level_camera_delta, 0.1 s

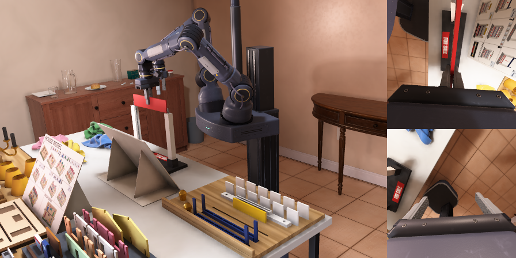R -220 440 2260, 0 100 0, 19 0 98, 110. L -248 417 1868, 0 100 0, -74 0 -67, 5. Base. Camera 737, -2 29 96, 100 7 0

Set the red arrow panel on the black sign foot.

R500500500500500500500 L500505500500500500495 B500500500
